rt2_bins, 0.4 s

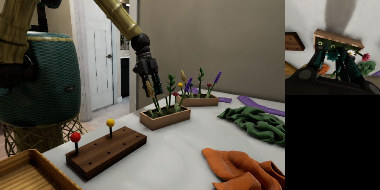R 660 70 130, 40 -15 -90, 48 87 7, 35. Camera 945 -607 334, -43 85 -29, 89 46 2

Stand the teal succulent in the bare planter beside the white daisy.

0 135 126 113 128 128 128 179
